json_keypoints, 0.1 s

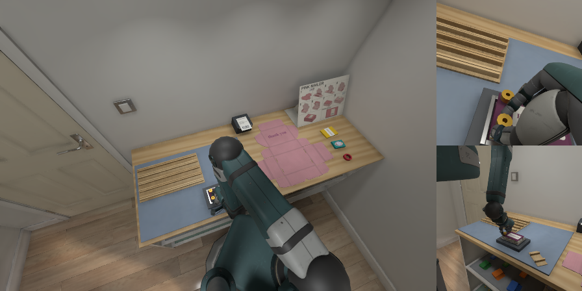R 230 347 72, -20 35 -92, 86 52 1, 4, tips 16 34 123, 16 62 125, 6 44 63. Base. Head 26 57. Camera 2 204 1023, 48 24 -84, 44 -90 0
{"arm": {"points": [254.1, 304.9, 182.2, 219.3, 340.3, 72.3, 240.3, 353.0, 72.4], "thumb": [16.4, 33.8, 123.2], "index": [16.0, 62.4, 124.8], "middle": [6.5, 44.1, 63.5]}, "base": [0.0, 0.0, 0.000], "head": [0.456, 1.001]}

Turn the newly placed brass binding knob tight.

{"arm": {"points": [254.9, 276.2, 167.8, 220.8, 339.2, 71.0, 239.5, 346.1, 70.9], "thumb": [16.8, 44.8, 119.8], "index": [17.6, 49.6, 120.7], "middle": [6.5, 44.3, 63.0]}, "head": [0.454, 1.000]}
